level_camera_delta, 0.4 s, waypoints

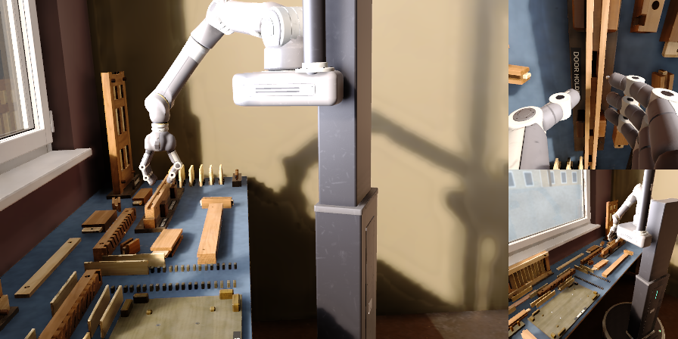R -362 407 1826, -6 100 0, -100 -6 -1, 39, tips 0 -32 176, 30 31 178, 0 30 178, -30 31 178. Base. Camera 529, -1 21 98, 100 4 0

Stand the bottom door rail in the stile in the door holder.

R500496501500500500501t500499500i500500500m500500500r500500500 B500500500
